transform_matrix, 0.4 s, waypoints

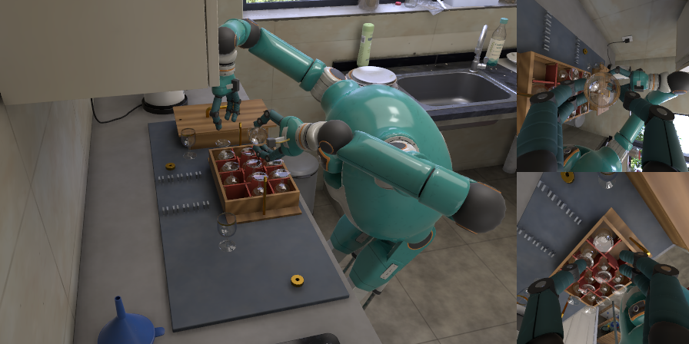R 458 -90 191, 1 3 -100, -67 -74 -2, 47, tips 0 -33 146, 12 31 146, -12 32 147. L 412 145 267, 47 -80 -38, 1 -42 91, 39, tips 0 28 145, 12 -28 146, -12 -28 147. Base. Camera 658 1084 828, -21 -80 -57, -97 24 2
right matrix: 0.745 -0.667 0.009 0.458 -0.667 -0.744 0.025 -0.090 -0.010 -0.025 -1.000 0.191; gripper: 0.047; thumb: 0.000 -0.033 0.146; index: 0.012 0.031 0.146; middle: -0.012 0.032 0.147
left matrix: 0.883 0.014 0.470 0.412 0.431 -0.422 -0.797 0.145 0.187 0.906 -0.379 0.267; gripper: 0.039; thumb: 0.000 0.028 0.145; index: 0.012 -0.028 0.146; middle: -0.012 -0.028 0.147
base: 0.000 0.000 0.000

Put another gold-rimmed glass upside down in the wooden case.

right matrix: 0.897 -0.438 0.068 0.415 -0.441 -0.867 0.233 -0.068 -0.043 -0.239 -0.970 0.277; index: 0.012 0.032 0.146; middle: -0.012 0.031 0.147
left matrix: 0.864 0.398 0.308 0.395 0.338 -0.007 -0.941 0.105 -0.372 0.917 -0.141 0.279; gripper: 0.024; thumb: 0.000 0.017 0.143; index: 0.012 -0.021 0.145; middle: -0.012 -0.019 0.145
